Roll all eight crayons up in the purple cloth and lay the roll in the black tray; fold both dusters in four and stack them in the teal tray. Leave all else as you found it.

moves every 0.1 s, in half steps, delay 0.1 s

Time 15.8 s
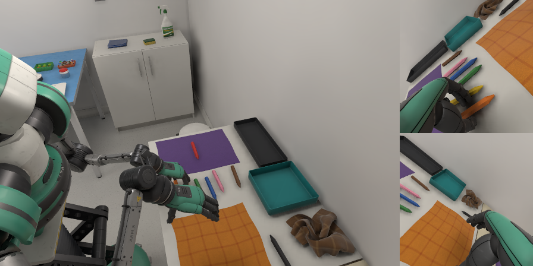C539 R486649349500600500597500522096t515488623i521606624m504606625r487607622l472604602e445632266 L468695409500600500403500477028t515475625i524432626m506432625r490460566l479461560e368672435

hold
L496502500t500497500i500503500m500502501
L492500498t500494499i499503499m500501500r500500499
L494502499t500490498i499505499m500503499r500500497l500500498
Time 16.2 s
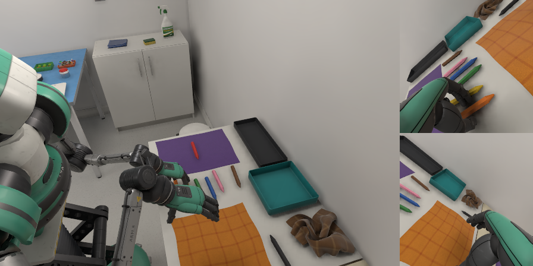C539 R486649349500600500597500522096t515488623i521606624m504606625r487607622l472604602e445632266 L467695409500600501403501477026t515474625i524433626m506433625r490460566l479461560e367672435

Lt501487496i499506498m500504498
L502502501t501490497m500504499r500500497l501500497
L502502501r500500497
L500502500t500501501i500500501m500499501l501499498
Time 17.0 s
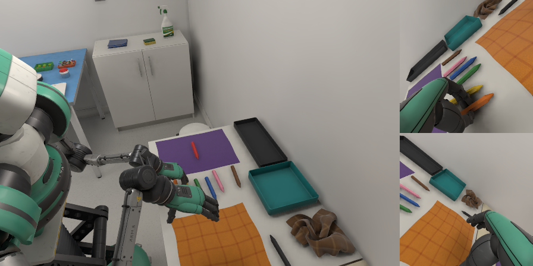C539 R486649349500600500597500522096t515488623i521606624m504606625r487607622l472604602e445632266 L467696408500600500403500477011t516464623i523438625m506437624r490459560l479460554e367672435

L500502500t499500500i500501500m500499500
Lt500498500i500502500m500500501
L502502501t500497499
Lm500501500
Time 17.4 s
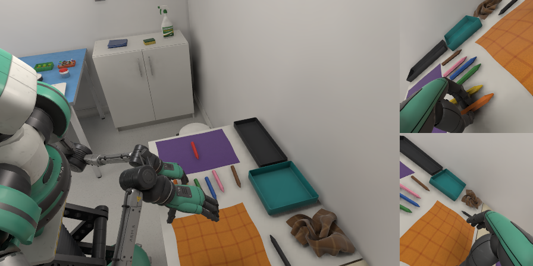C539 R486649349500600500597500522096t515488623i521606624m504606625r487607622l472604602e445632266 L467695408500600500403500477011t515464623i523438625m506437624r490459559l479459554e367672435

L502502501t500496499i500503499
hold
Ll500501501
hold
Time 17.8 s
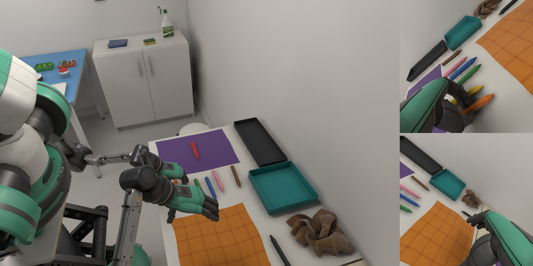C539 R486649349500600500597500522096t515488623i521606624m504606625r487607622l472604602e445632266 L467695409500600500403500477010t515464623i524439625m506438624r490459559l479459554e367672435

hold
L502494501
L502484501
L502476505t501496499m500501500
L501472512t500498500m500502500
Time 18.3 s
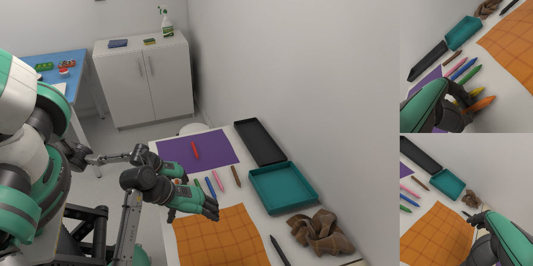C539 R486649349500600500597500522096t515488623i521606624m504606625r487607622l472604602e445632266 L467694409500600500403500477007t515461623i524441624m506438624r490459559l478460554e368672435

L500470524t500498499i500501500l501499499
L500468538t499505502i500498501m500500501r500501507l501501505
L505468551t499502502i500501501m500503501
L507472561501500498500
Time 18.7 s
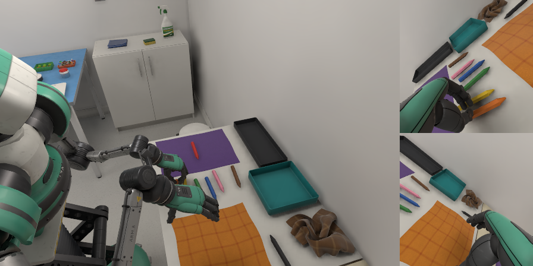C539 R486649349500600500597500522096t515488623i521606624m504606625r487607622l472604602e445632266 L467688414500600500403500477004t516460622i523441624m506440625r490459561l479460555e369671437

L511480571502500490500t500497501i500503501m500505500
L513488581504500482500t500496500i500504500m500505500
L510494562505500485500t500495500i500505500m500505500
L505498527i500506500m500505500
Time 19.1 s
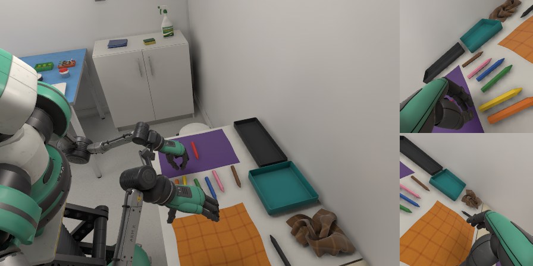C539 R486649349500600500597500522096t515488623i521606624m504606625r487607622l472604602e445632266 L470683429507600502403507478001t515460625i524443626m506444625r490460566l479461559e366669444

Lt500499500i500501500m500501500
Lt501494498i499502499m500503499r500500499
L514500498t501495498m500501499l500500499
L545500495499502502500t500504500i500495500m500495500
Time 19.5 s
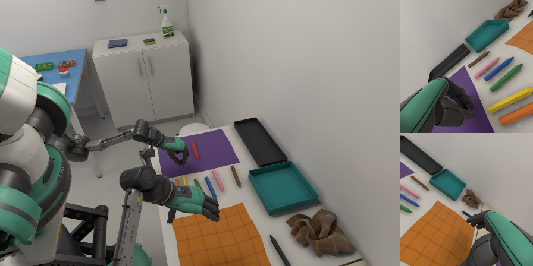C539 R486649349500600500597500522096t515488623i521606624m504606625r487607622l472604602e445632266 L471683433510599503403510478000t515458625i524447626m506447626r490460566l479461559e365668445

L569502490498504504500t500514500i501488500m500487500r500500501l500500501
L578502490497504505500t500518500i501487500m500484500l500500501
L578502488t500514500i500489500
L577502488498502504500
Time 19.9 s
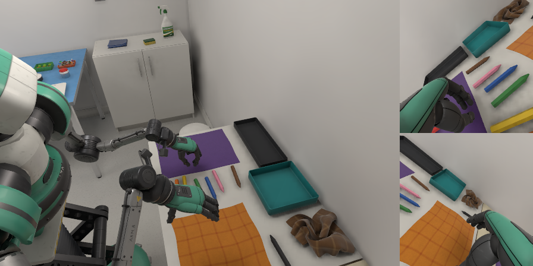C539 R486649349500600500597500522096t515488623i521606624m504606625r487607622l472604602e445632266 L484683431507600502402507480016t515468624i524437625m506436625r490460566l479461560e379668443

L576502489500502504500
L576500489499504502500
L576500489499504502500
L577502488498504504500
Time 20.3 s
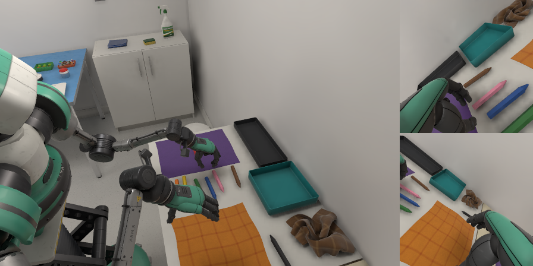C539 R486649349500600500597500522096t515488623i521606624m504606625r487607622l472604602e445632266 L500684429504600501402504481029t515475624i523431625m506431625r490460566l479461560e396665440

L575504487498502504500e568460497
L570506489499502502500e562456505
L561510493499502502500e550458506
L548518492e539466505
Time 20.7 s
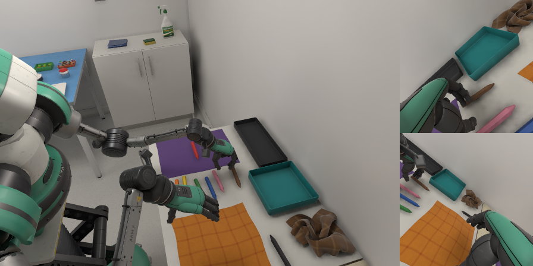C539 R486649349500600500597500522096t515488623i521606624m504606625r487607622l472604602e445632266 L515684426500600500401500483029t515475624i523431625m506431625r490460566l479461560e411656438

L536524495e526474506
L526526497e517482501
L518526500e511490496
L510524498
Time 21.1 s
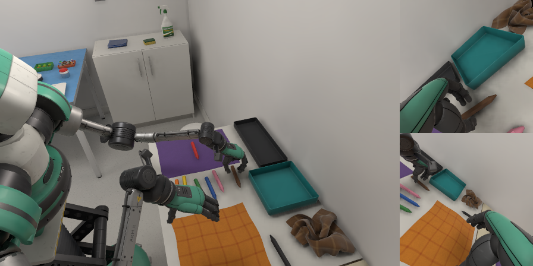C539 R486649349500600500597500522096t515488623i521606624m504606625r487607622l472604602e445632266 L525689425499600500401499484029t515475624i523431625m506431625r490460566l479461560e418650438

L504520500
L503516499
L500516500
L498516499
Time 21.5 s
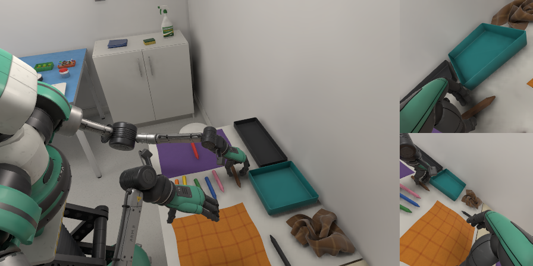C539 R486649349500600500597500522096t515488623i521606624m504606625r487607622l472604602e445632266 L527694425499600500401499484029t515475624i523431625m506431625r490460566l479461560e419650437

L498512499
hold
L500508500
hold
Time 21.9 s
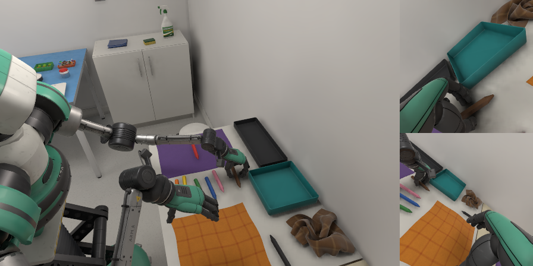C539 R486649349500600500597500522096t515488623i521606624m504606625r487607622l472604602e445632266 L527695425500600500401500484029t515475624i523432625m506431625r490460566l479461560e419650437

Li501499500m501500500
Lt500496500i501504500m500505500
L500508500499500506500i500501500m500502500r500500499
L501506498499502511500t501491498i499503499m500503499r500500497l500500498
L500506500499500511500t501488497i499505499m500504498l501500497
L500506500498500508500r500500497
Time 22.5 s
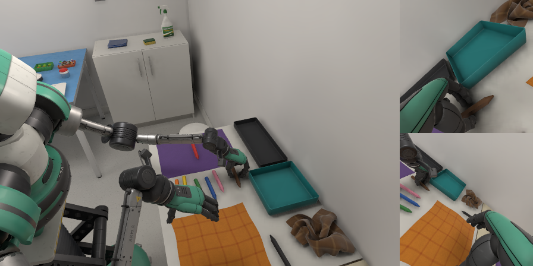C539 R486649349500600500597500522096t515488623i521606624m504606625r487607622l472604602e445632266 L527695425497600499401497484022t515471624i523434625m506434625r490460565l478461559e420649436

Lr500500497l501499497
Li500503500m500502500r500500497
L496506500501500503500t500496499r500500497l500500498
Lm500503500r500500497l500500498
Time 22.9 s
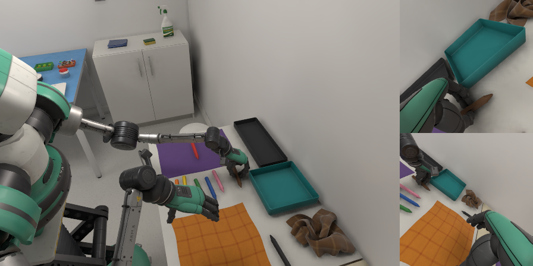C539 R486649349500600500597500522096t515488623i521606624m504606625r487607622l472604602e445632266 L527695425494600499401494484012t516465622i523437624m506437624r490460561l479460555e422648435

Lt500495499i500504499l500500498
Lm500503499r500499497l500499498
Lt501494499l500499498
Lm500503499
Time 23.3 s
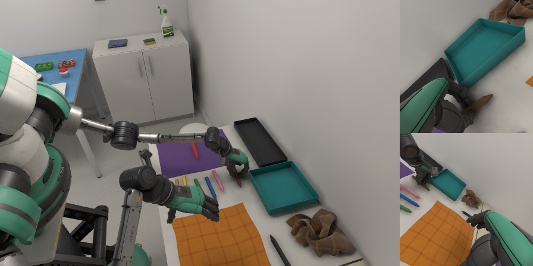C539 R486649349500600500597500522096t515488623i521606624m504606625r487607622l472604602e445632266 L527695425494600499401494484011t516464623i523438625m506438624r490460558l479460553e422648435

Li499504499r499499499l500499499
hold
L497500501t501494498m500504499r499498499
L497492501
L498484504
L496476505
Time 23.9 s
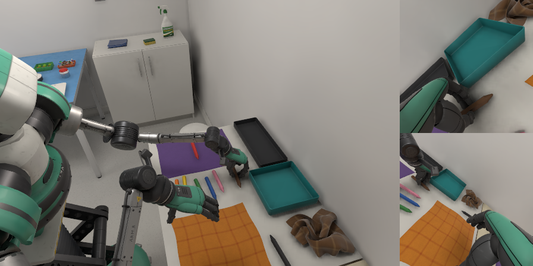C539 R486649349500600500597500522096t515488623i521606624m504606625r487607622l472604602e445632266 L527695425493600499402493484011t516464623i523438625m507438624r490458556l478459551e421648436

L489472508
L485472513
L479474521
L470476526
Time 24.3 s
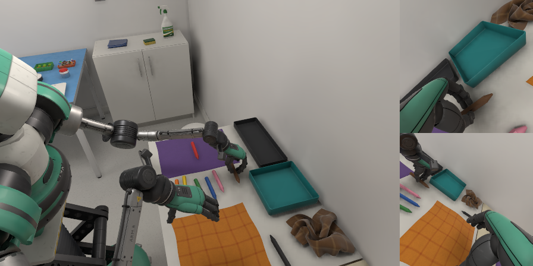C539 R486649349500600500597500522096t515488623i521606624m504606625r487607622l472604602e445632266 L525689427493600499401493484011t516464623i523438625m507439624r490457556l478459551e420648438

L460480532501498494500
L453484540502498487500
L445492547502496486500
L441496550503496484500
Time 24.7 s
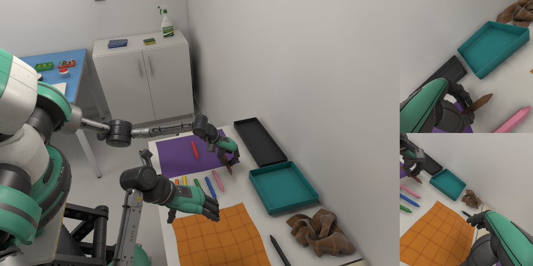C539 R486649349500600500597500522096t515488623i521606624m504606625r487607622l472604602e445632266 L517685434498600500401498483011t516464623i523438625m507439624r490457556l478459551e411653446

L438496551503498484500
L438496551503498484500
L438496551505496485500e417502545
L440496551504496486500
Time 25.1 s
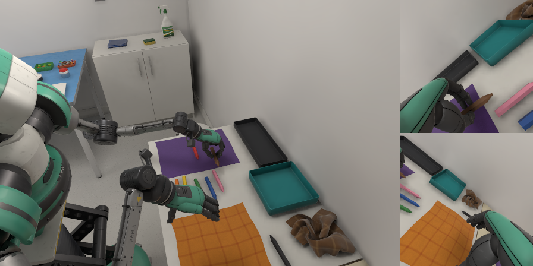C539 R486649349500600500597500522096t515488623i521606624m504606625r487607622l472604602e445632266 L504684445511599502402512481011t516464623i523438625m507439624r490457556l478459551e393658455

L441496550502498486500
L439498549503498484500
L444498544503496484500
L450500540502496486500
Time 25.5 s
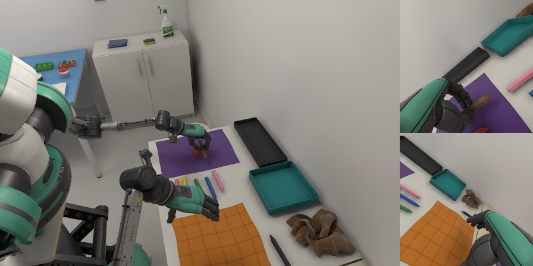C539 R486649349500600500597500522096t515488623i521606624m504606625r487607622l472604602e445632265 L491683456523597505405524479011t516464623i523438625m507439624r490457556l478459551e374656464

L462508533502498490500
L474514523
L484516515
L489518510
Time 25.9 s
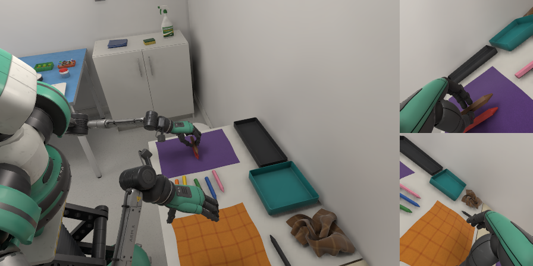C539 R486649349500600500597500522096t515488623i521606624m504606625r487607622l472604602e445632265 L483684462531595507408531478011t516464623i523439625m507439624r490457556l478459551e361653466

L489520510
L491518509
L493514506
hold
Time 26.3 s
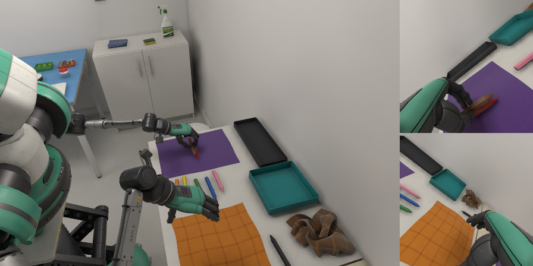C539 R486649349500600500597500522096t515488623i521606624m504606625r487607622l472604602e445632266 L481689465530595507408531478011t516464623i523439625m507439624r490457556l478459551e358653466

L500500500
hold
L500500500
L496508503t500493498i500504499
L496514505
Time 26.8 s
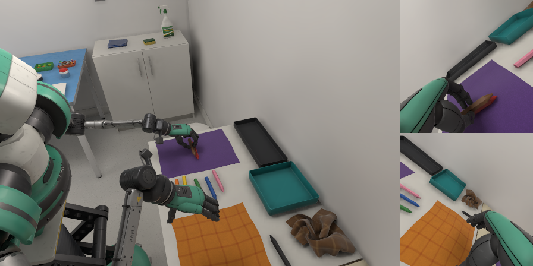C539 R486649349500600500597500522096t515488623i521606624m504606625r487607622l472604602e445632266 L480690465530595507408531478011t516464623i523439625m507439624r490457556l478459551e358653466

L496514505
L497508501
L500506500
L500506500
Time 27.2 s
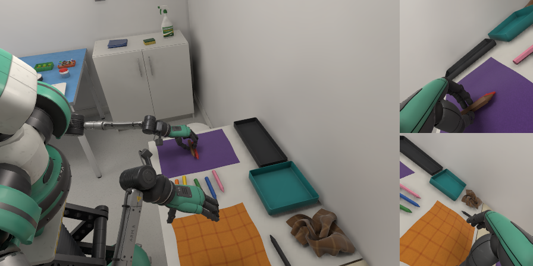C539 R486649349500600500597500522096t515488623i521606624m504606625r487607622l472604602e445632266 L480692466530595507408531478011t516464623i524439625m507439624r490457556l478459551e357653465

hold
hold
hold
Lt500496499i500502500m500502500
Lt500499500i500501500m500501500
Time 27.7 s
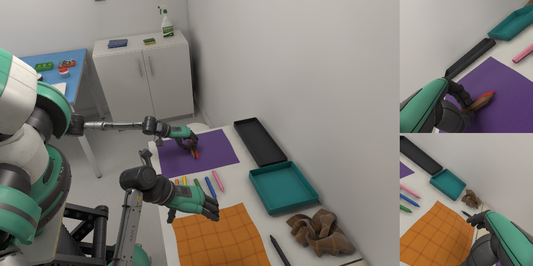C539 R486649349500600500597500522096t515488623i521606624m504606625r487607622l472604602e445632266 L480693466530595507408531478011t516464623i524439625m507439624r490457556l478459551e357654465

Lt500501500i500499500m500499500
Lt500502500i500498500m500498500
Lt500502500i500497500m500497500
Lt500504500i500497500m500497500r500501502l500501502
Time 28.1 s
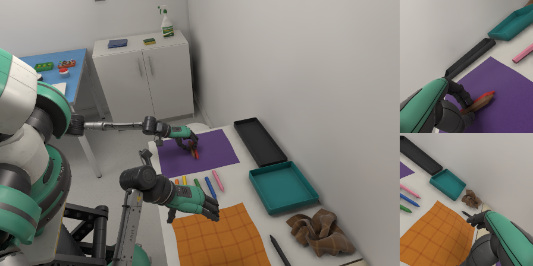C539 R486649349500600500597500522096t515488623i521606624m504606625r487607622l472604602e445632266 L480693466530595507408531478013t516466623i524438625m507438625r490457556l478459551e357654465

Lt500505501i500497500m500497500r500501504l501503503
Lt499505501r501503505l501502505
Lr500501506l500501503
Ll500500502
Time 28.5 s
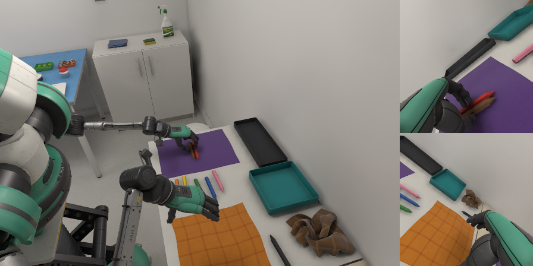C539 R486649349500600500597500522096t515488623i521606624m504606625r487607622l472604602e445632266 L480693466530595507408531478022t516471624i524434625m507434625r490459560l479461554e357654465

Lt500501500r500500504l500500502
Lr500500502
Lr500500502l501500502
L500492500l501500502
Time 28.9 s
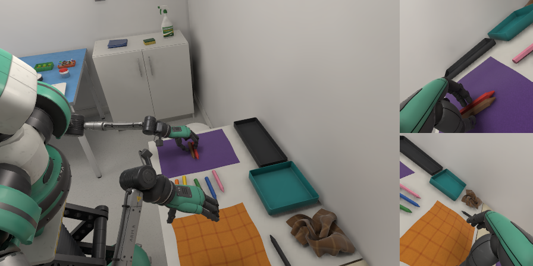C539 R486649349500600500597500522096t515488623i521606624m504606625r487607622l472604602e445632266 L480693466530595507408531478024t515473624i524434625m507434625r490460565l478461557e357654465

L500478500
L502468496
L507468490
L514474480498500504500t500501500i500498500m500499500
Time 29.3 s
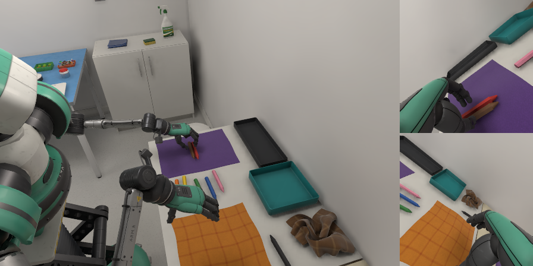C539 R486649349500600500597500522096t515488623i521606624m504606625r487607622l472604602e445632266 L480688466530595507408531478024t515473624i524434625m507434625r490459566l479461559e357653466

L523482465498498508500
L531490453497498512500t500501500i500499500
L538494443496498514500
L541496437496498514500
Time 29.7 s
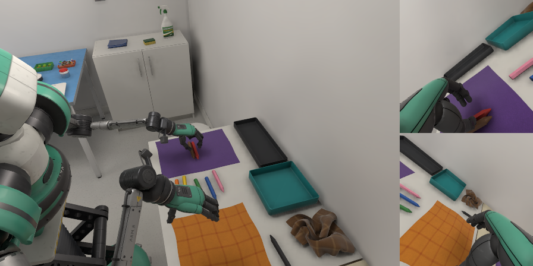C539 R486649349500600500597500522096t515488623i521606624m504606625r487607622l472604602e445632266 L484685459525597506406526477026t515474624i524432625m507433625r490459566l479461559e365655465

L542496436496498514500
L540496435497498512500
L539496437497496512500
L541496437496496514500
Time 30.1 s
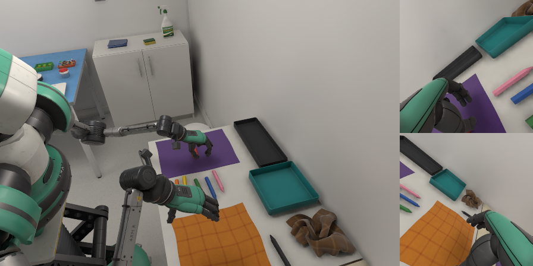C539 R486649349500600500597500522096t515488623i521606624m504606625r487607622l472604602e445632266 L494685443514599503404514474026t515474624i524432625m507433625r490459566l479461559e381660458

L542498436496498514500
L541500437496498514500
L536502442497498512500
L532506451498498510500
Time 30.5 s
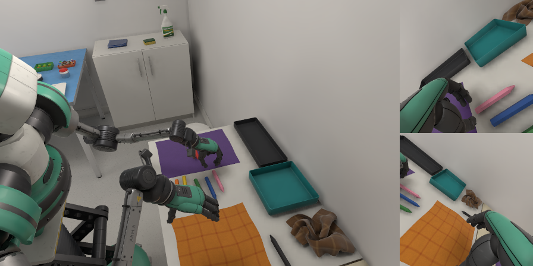C539 R486649349500600500597500522096t515488623i521606624m504606625r487607622l472604602e445632266 L502685429503600501404503472026t515474624i524432625m507433625r490459566l479461559e396660448

L523516460
L519522469
L513526477
L510524485
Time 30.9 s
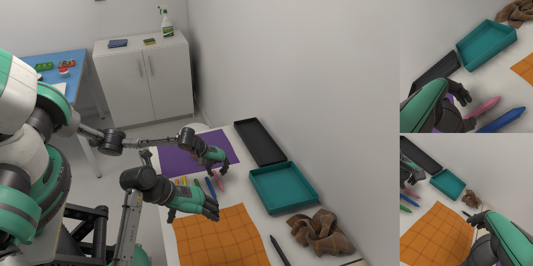C539 R486649349500600500597500522096t515488623i521606624m504606625r487607622l472604602e445632266 L507689421500600500404500471026t515474624i524432625m507433625r490459566l479461559e404660441

L505522489
L503520495
L500518500
L500514500
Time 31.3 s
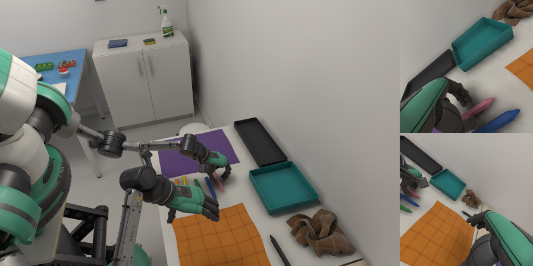C539 R486649349500600500597500522096t515488623i521606624m504606625r487607622l472604602e445632266 L508694419500600500404500471026t515474624i524432625m507433625r490459566l479461559e405660439

L499514502
L498512499
L498506499
hold
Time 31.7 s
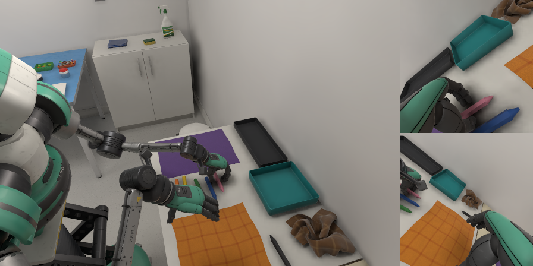C539 R486649349500600500597500522096t515488623i521606624m504606625r487607622l472604602e445632266 L508696419500600500404500471027t515474624i524432625m507433625r490459566l479461559e404661439

hold
L500504500498500504500t500497500i500504500m499503500
L498504499497500505500t501497500i500501500m499501500
L498504499499500506500t501492498i499503499m500503499r500500497l500499498
L496504498498500508500t501489498i499505499m500505499l501500497
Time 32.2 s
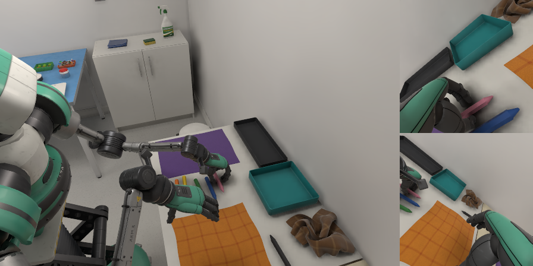C539 R486649349500600500597500522096t515488623i521606624m504606625r487607622l472604602e445632266 L508696419499600499404498471023t515472624i524433625m506434625r490459566l479461559e405660439

Lt501491498m500505499r500500497l501500497
Lr500500497l501499498
Lt500495499i500504500m500504499r500500497l500500498
Lr500500497l500500498
